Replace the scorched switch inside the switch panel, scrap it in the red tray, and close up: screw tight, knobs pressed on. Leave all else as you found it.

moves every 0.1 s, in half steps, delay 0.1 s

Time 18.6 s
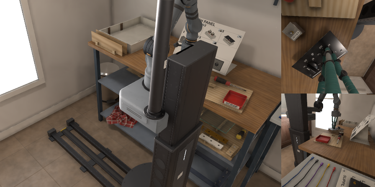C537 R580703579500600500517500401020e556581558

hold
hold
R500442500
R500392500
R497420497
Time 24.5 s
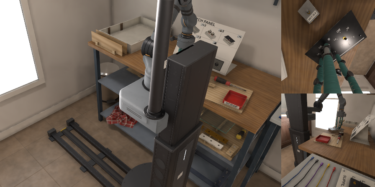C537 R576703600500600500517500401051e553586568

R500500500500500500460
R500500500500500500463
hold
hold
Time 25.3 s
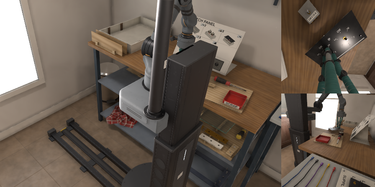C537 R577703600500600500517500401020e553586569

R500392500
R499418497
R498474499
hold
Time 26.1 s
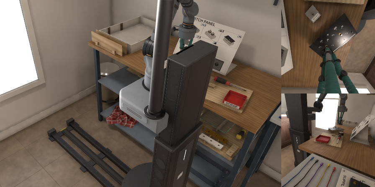C537 R574688602499600500518500402020e547580563

R401508565501484498500
R404506562502486501500
R405506560501486503500
R404508562501484503500
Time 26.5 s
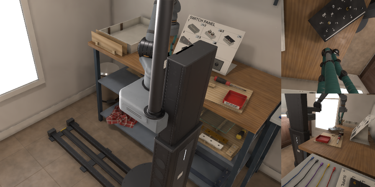C537 R552690616501600500530499404020e535583571

R407512561502484501500
R422522549502488501500
R441536537502492501500
R464554524
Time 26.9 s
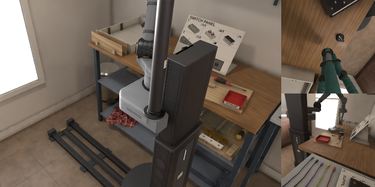C537 R530694629501600499541499409020e523591581

R482566515
R490570509
R492566506
R495550502
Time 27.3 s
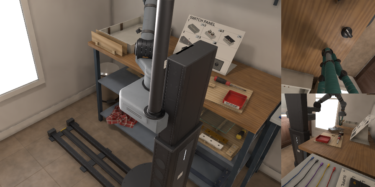C537 R526708632500600499541499409020e522599588

R500534500
R503516499
R500504500502500501514
R500504500500500500500
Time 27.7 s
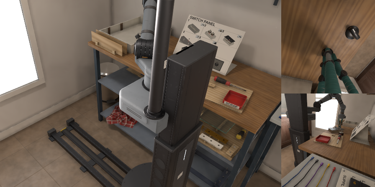C537 R525714633500600500541500409020e522601590

hold
R502498501
hold
hold
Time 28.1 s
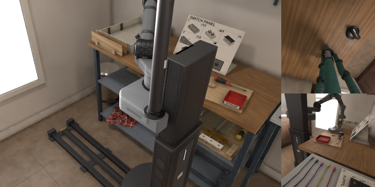C537 R525715633500600500541500409034e522601590

hold
R500460500500500500518
R500420500
R501404498500498500500
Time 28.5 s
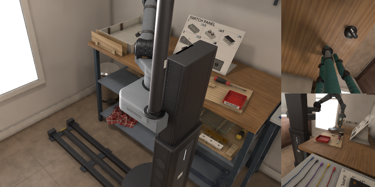C537 R525706633500600500541500409039e521596586

R508412496498498499515
R531432485492490499500
R559456470484482499500
R585478455474472495500
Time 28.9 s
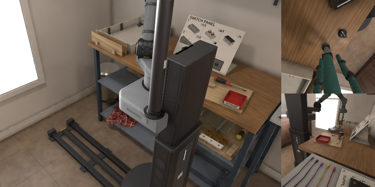C537 R530692630501600497546497411054e523590581

R600492448468462495500
R606500445464458494500
R607500442462456493500
R607500442460454493500
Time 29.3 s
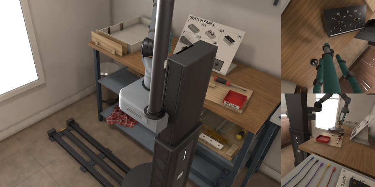C537 R555689617511595472571473435054e537594586

R609500442460454493500
R609500442462454493500
R608498444463454491500
R608498444461454491500
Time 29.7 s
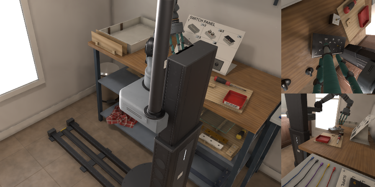C537 R575689607526586455585458468054e543598589

R610498445461454491500
R610498445460454493500
R607498446462454493500
R602504450465456492500
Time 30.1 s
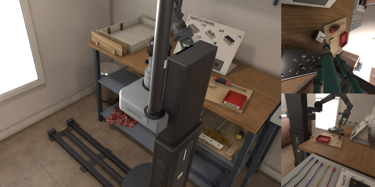C537 R602689594550567445585450516054e552602591

R594512454468460493500
R583528461472466495500
R571542465476472496500
R558554472480476495500
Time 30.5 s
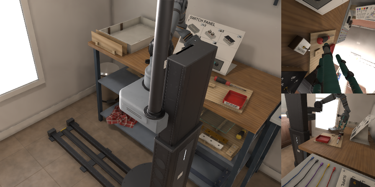C537 R619693586565555447576453545054e557605591

R548558476486480497500
R529538484492488499500
hold
hold
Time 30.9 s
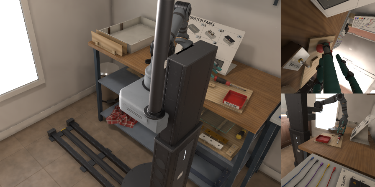C537 R628702582572548450569457558054e564614594

R500500500
R503504499
R515512494
R525520490500498500500
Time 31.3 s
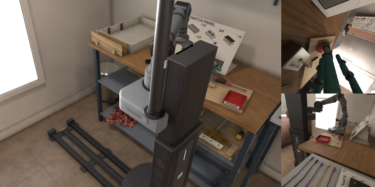C537 R629703581572549450569457558054e565615594

R526524486
R524524487
R520522490
R516522491
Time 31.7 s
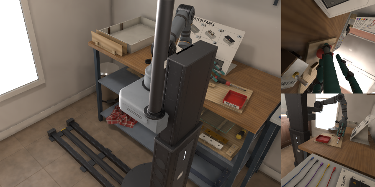C537 R634708579572548451569457558054e569618594

R508512494
hold
R501502498
R500502500
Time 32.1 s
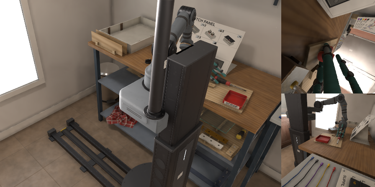C537 R636710578573549451568456558054e572620594

hold
R500500500500500500460
R500500500500500500460
R500500500500500500460
R500500500500500500460
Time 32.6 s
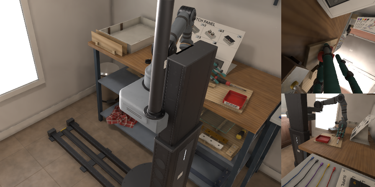C537 R636710578573549451568456558046e572620594

R500500500500500500460
R500500500500500500490
R500500500500500500490
R500500500500500500490
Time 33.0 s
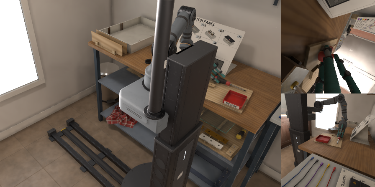C537 R636710578573549451568456558039e572620594

hold
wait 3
R497472501503502503500
R492442506508504507500
R482422511523510519500
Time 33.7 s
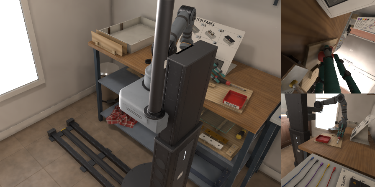C537 R635708578572550452569456558039e571617593

R473412512536516531500
R472410507544518538500
R478412503548520540500
R483416494549522542500
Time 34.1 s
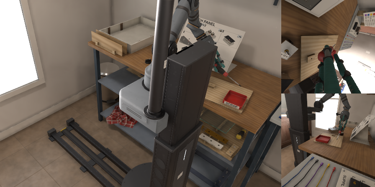C537 R630689580554574461583460540039e568592576

R488422485549522542500
R493432477550520540500
R494440468551520543500
R497452461551520543500e543480399
